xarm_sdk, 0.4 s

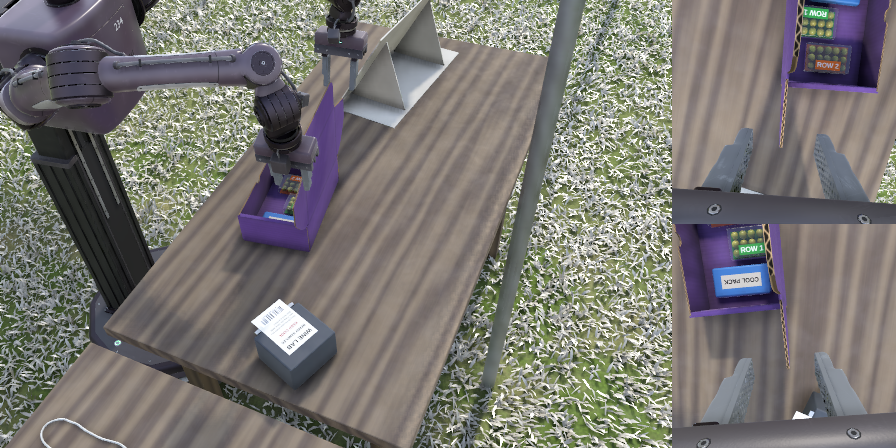R 592 -179 270, -3 17 -99, 100 0 -3, 50. L 591 160 271, -4 -17 -98, -100 1 4, 51. Base. Camera 988 -1055 1156, -23 64 -73, 96 28 -6
right.set_servo_cartesian([592.1, -179.0, 269.8, -178.0, -9.6, 89.4])
right.set_gripper_position(384)
left.set_servo_cartesian([591.4, 160.0, 270.6, 177.8, -10.0, -90.0])
left.set_gripper_position(390)
base.move(0.0, 0.0, 0.0)

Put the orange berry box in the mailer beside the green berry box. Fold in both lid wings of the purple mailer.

right.set_servo_cartesian([595.3, -180.1, 266.4, -177.9, -9.6, 89.4])
left.set_servo_cartesian([594.2, 160.1, 268.2, 177.7, -10.0, -90.0])
base.move(0.1, 0.0, 0.0)
